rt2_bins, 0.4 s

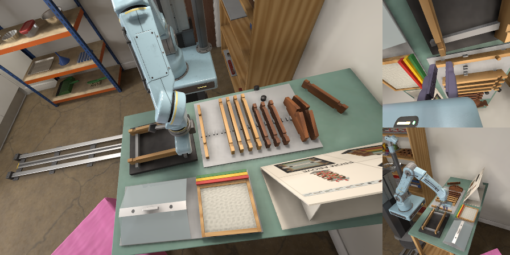R 543 48 108, -1 1 -100, -100 -1 1, 18. Base. Camera 821 139 650, -51 -11 -86, 11 98 -19

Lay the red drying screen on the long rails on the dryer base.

0 200 179 117 129 128 122 190 128 128 128
